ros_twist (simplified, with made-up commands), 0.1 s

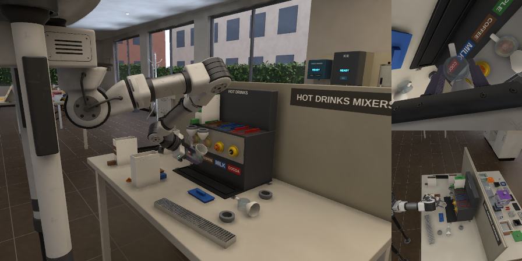R 714 173 884, 81 -8 -58, 44 74 51, 45. Base. Camera 58 -710 1246, 58 78 -21, 80 -60 0

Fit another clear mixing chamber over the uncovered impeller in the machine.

twist: {linear: {x: 0.085, y: -0.018, z: 0.051}, angular: {x: -1.01, y: -0.44, z: 0.74}}
gripper: {position: 0.035}
cmd_vel: {linear: {x: 0.000, y: 0.000}, angular: {z: 0.00}}
